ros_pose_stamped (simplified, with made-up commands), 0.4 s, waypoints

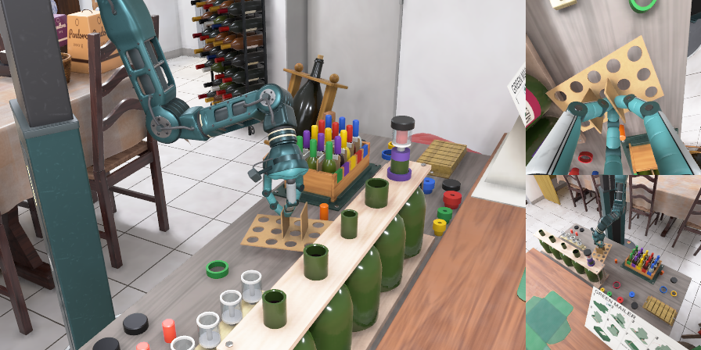R 309 -314 107, 0 0 -100, 24 97 0, 0, tips 0 -7 152, 9 5 153, -6 4 152. Base. Camera -242 -1294 751, 41 80 -44, 88 -47 -4
pose: {position: {x: 0.3093, y: -0.3143, z: 0.1066}, orientation: {x: 0.119, y: 0.993, z: 0.001, w: 0.002}}
gripper: {position: 0.0000}
thumb: {thumb_x: 0.0000, thumb_y: -0.0066, thumb_z: 0.1516}
index: {index_x: 0.0091, index_y: 0.0052, index_z: 0.1525}
middle: {middle_x: -0.0063, middle_y: 0.0036, middle_z: 0.1518}
base: {forward: 0.0000, left: 0.0000, turn_left: 0.000}

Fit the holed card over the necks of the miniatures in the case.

pose: {position: {x: 0.3225, y: -0.3024, z: 0.2029}, orientation: {x: 0.107, y: 0.994, z: 0.000, w: -0.001}}
gripper: {position: 0.0110}
thumb: {thumb_x: 0.0000, thumb_y: 0.0090, thumb_z: 0.1425}
index: {index_x: -0.0143, index_y: -0.0084, index_z: 0.1366}
middle: {middle_x: 0.0140, middle_y: -0.0080, middle_z: 0.1364}
